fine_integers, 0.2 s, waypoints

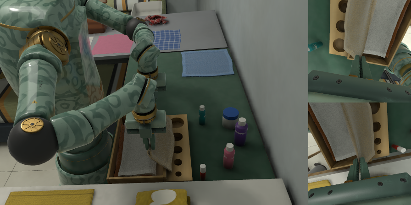R 320 -365 904, 0 0 -100, 99 -15 0, 6. L 347 -169 901, 0 1 -100, -99 16 0, 4. Base. Camera 335 -948 1537, 2 78 -63, 99 -11 -10
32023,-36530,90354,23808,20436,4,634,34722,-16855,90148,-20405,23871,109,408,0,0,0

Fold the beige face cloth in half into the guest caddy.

30586,-36292,89606,23877,20463,183,735,33386,-16638,89404,-20487,23821,211,111,-30,-26,-5
